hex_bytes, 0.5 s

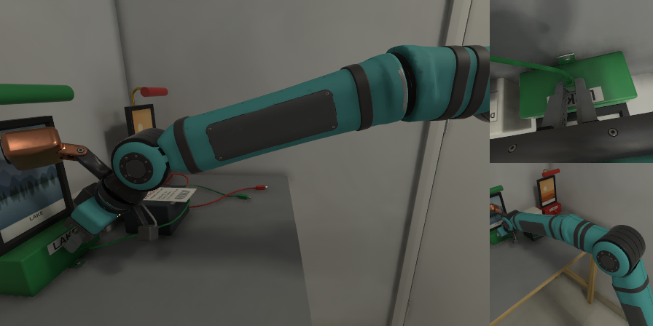R -310 257 389, -71 71 7, -10 0 -99, 12. Camera 308, -1 28 96, 100 2 0

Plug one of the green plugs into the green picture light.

82A8077CE7FE7FE7F8BA6
